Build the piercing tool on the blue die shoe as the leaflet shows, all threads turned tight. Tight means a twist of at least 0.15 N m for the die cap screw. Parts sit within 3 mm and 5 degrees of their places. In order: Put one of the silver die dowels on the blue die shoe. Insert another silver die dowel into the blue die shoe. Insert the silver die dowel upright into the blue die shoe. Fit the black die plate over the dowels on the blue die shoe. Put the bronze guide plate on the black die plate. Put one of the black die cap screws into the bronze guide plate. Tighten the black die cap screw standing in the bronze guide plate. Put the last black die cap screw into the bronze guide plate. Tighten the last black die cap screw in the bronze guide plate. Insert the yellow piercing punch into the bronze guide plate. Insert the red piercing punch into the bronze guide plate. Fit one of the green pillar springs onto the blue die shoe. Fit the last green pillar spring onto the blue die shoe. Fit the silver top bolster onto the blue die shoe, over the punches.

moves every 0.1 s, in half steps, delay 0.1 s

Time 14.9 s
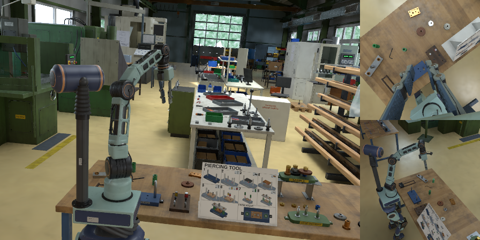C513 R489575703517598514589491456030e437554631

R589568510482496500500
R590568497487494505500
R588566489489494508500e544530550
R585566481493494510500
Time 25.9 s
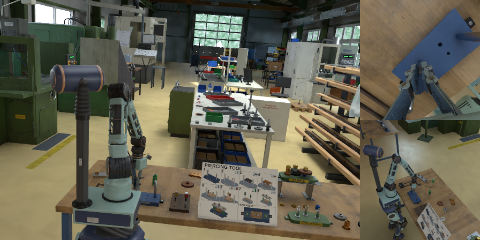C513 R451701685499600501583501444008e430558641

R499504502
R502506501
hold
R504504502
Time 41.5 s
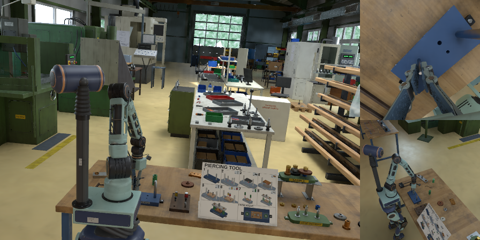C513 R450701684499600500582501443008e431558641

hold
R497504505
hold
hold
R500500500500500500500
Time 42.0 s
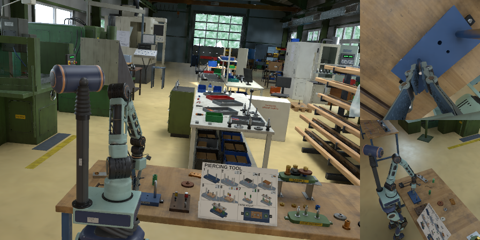C513 R450701684499600500582500443008e430558641

hold
hold
hold
R499500502500500500511
hold
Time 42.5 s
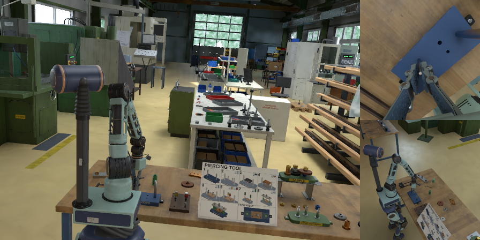C513 R450701684499600500582500443008e430558641

hold
hold
hold
R499492502
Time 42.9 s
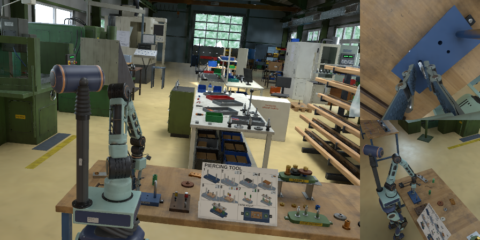C513 R450701685499600500582500443020e430558641

R498482504502500501500
R499476502
R500476500
R500486500
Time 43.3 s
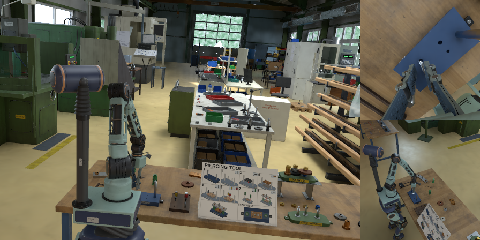C513 R450698685499600500582501443020e431557638

R500496500
hold
R500500500500500500480
hold
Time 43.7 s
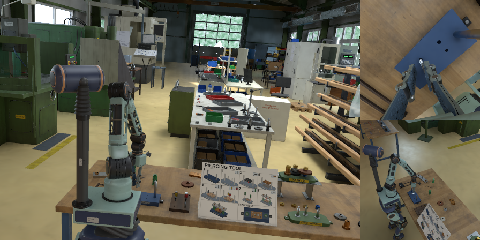C513 R450696685499600500582501443019e432556636

hold
hold
R500502500
R500508500
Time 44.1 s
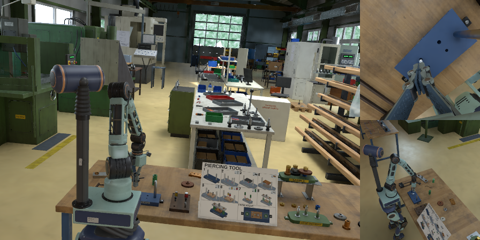C513 R450696685499600500582501443000e432556636

R500514500
R500516500
R500514500
R502514501
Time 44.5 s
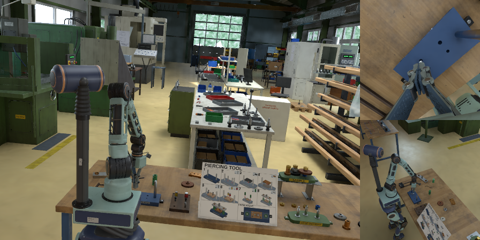C513 R450699685499600500582501443000e431557638

R502514501
R502514501
R502514501
R502516501
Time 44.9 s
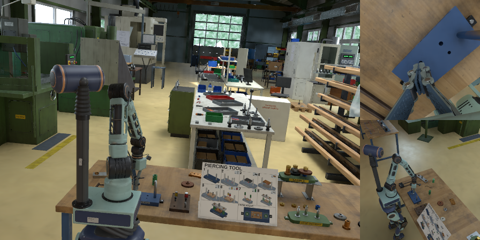C513 R450702685499600500582501443000e431558642

R499514502
R500508500
hold
hold
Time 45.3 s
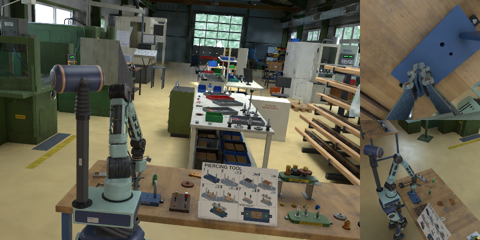C513 R450705685499600500582501443000e431559645

hold
R502492501
R503486499
R501488498
hold
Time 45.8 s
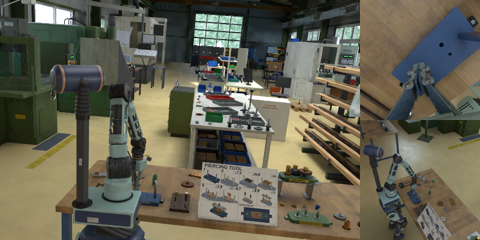C513 R451703685499600501582501443000e431559643

hold
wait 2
R503500499
hold
R500500500
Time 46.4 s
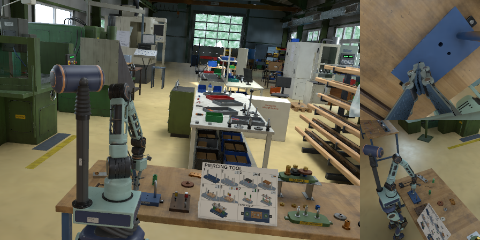C513 R451702685499600500582501443000e431558643

hold
hold
R515478505500492500500
R537460511500482500510
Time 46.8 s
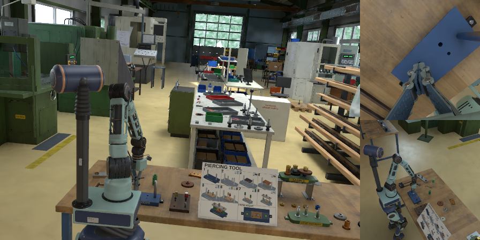C513 R451702685499600500583501444000e431558643

R568458520500466500508
R596468531500452500513
R612478530498444499500
R618486522498436499514
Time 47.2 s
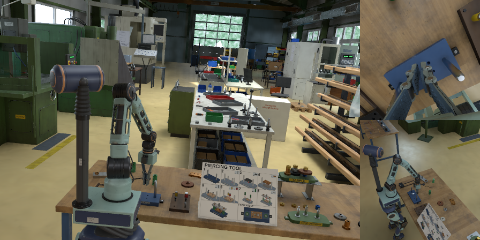C513 R468694691499600501595501470008e437557640

R618492504501432498500
R617494488503430499506e552512516
R612498466503426499500
R606504447501426498504
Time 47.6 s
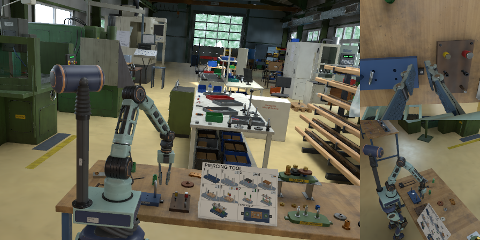C513 R494692691499600501598501520026e448560646

R595508428501430498500
R585512417501434498500
R573518413501440498500
R563522417500450500500
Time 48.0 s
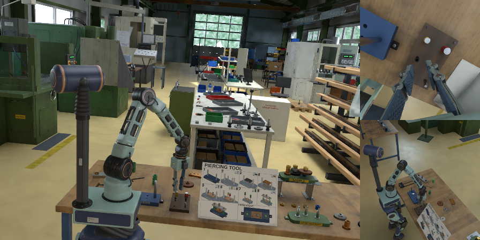C513 R514694675499600501575500566030e461561643

R545528435500462500500
R529532459499476497500
R512520479499488497500
hold
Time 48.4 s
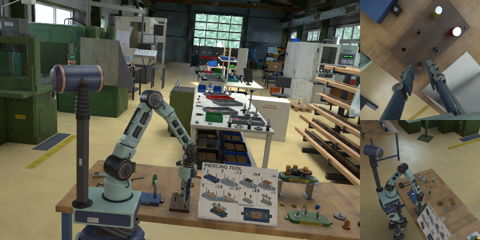C513 R523700663499600501557499582030e470563640

hold
hold
R503510499
R504520495498502499492
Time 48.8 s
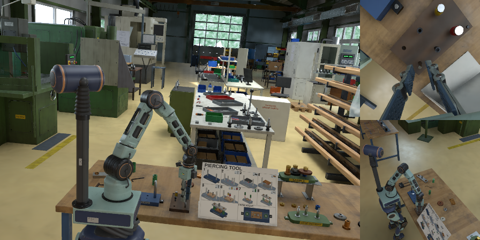C513 R523700662500600501556499583030e471563640

R504526497
R500528500
R500522500
R500512500
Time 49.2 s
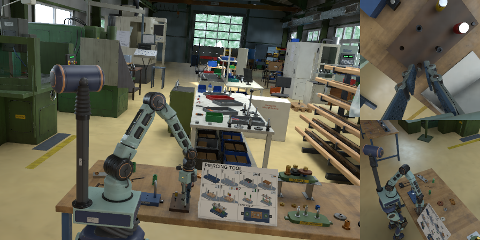C513 R524706662500600501557500582022e474566643

R498504499
hold
R500500500
R500500500500500500478
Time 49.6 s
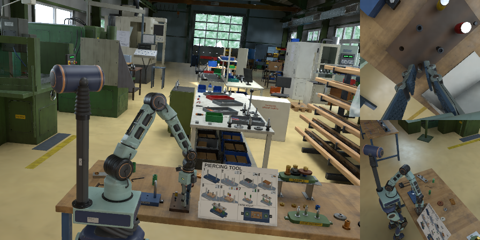C513 R524707662500600501557500582022e475566643

hold
R500500500
hold
hold
